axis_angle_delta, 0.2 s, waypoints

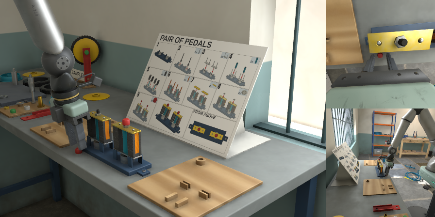R 437 -121 790, 15 0 -99, 0 -100 0, 34. Camera -54 -1015 1196, 63 71 -30, 75 -67 -1

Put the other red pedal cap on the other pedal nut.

position: 0.0 0.0 -1.7; rotation: -0.04 -0.08 -1.00 0.8
